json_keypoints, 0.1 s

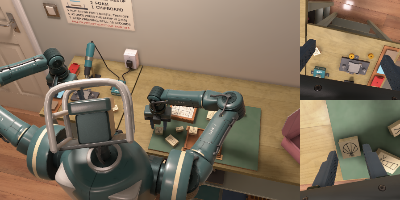R 402 -52 55, 0 0 -100, 11 -99 0, 43. L 343 309 238, 0 0 -100, 0 100 0, 110. Base. Camera -354 -290 1183, 61 22 -77, 27 -96 -6
{"right": {"points": [402.3, -51.4, 174.6, 398.3, -20.4, 54.6, 405.2, -82.8, 54.6]}, "left": {"points": [342.6, 309.4, 357.9, 342.7, 374.4, 237.8, 342.8, 244.4, 237.9]}, "base": [0.0, 0.0, 0.000]}

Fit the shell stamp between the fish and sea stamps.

{"right": {"points": [402.3, -51.5, 158.6, 398.3, -20.5, 38.6, 405.2, -82.8, 38.6]}, "left": {"points": [342.7, 309.3, 357.7, 342.7, 374.3, 237.7, 342.8, 244.3, 237.6]}, "base": [0.0, -0.2, 0.000]}
